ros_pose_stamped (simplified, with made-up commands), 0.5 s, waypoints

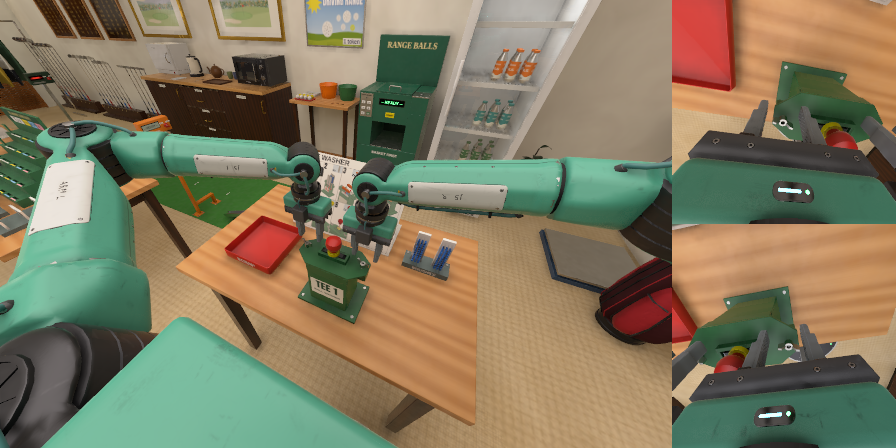R 495 133 207, 1 0 -100, 1 -100 0, 46. L 494 293 207, -1 0 -100, 0 -100 0, 46. Base. Head 26 42. Camera 131 39 639, 67 32 -67, 44 -90 0
right_pose: {position: {x: 0.4951, y: 0.1330, z: 0.2067}, orientation: {x: -1.000, y: -0.003, z: -0.004, w: 0.001}}
right_gripper: {position: 0.0461}
left_pose: {position: {x: 0.4944, y: 0.2926, z: 0.2074}, orientation: {x: 1.000, y: 0.000, z: -0.004, w: 0.001}}
left_gripper: {position: 0.0461}
base: {forward: 0.0000, left: 0.0000, turn_left: 0.000}
head: {pan: 0.452, tilt: 0.732}

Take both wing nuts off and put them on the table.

right_pose: {position: {x: 0.4712, y: 0.1274, z: 0.2040}, orientation: {x: -0.992, y: 0.123, z: -0.003, w: -0.001}}
left_pose: {position: {x: 0.4691, y: 0.2873, z: 0.2042}, orientation: {x: 0.994, y: -0.107, z: -0.002, w: 0.000}}
base: {forward: -0.0001, left: 0.0000, turn_left: 0.000}
